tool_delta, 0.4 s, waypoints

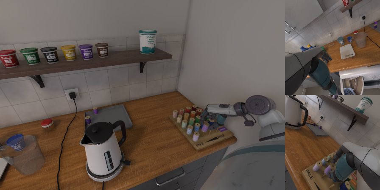R 349 512 532, -15 98 14, -71 -20 68, 13, tips 22 34 153, 24 80 155, 9 56 79. L -604 304 -72, 0 100 0, 64 0 -77, 119, tips 21 14 152, 30 -130 154, 6 -130 154. Base. Head -39 32. Camera 631, 0 52 85, 100 0 0

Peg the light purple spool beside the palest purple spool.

R498497507501500501487t501510498i502491497m500500500 L500499500500500500500 B500500500
